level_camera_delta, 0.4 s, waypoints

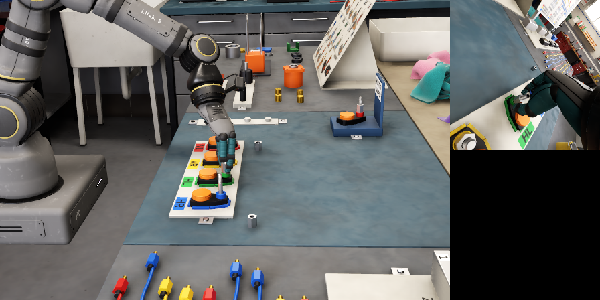R -16 426 1012, -1 100 0, 29 0 -96, 14, tips 13 21 105, 13 58 105, 5 37 61. Base. Camera 469, -1 37 93, 100 4 0

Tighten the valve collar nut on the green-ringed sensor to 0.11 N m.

R500500501500407500499t500500500i500499500m500500501 B500500500
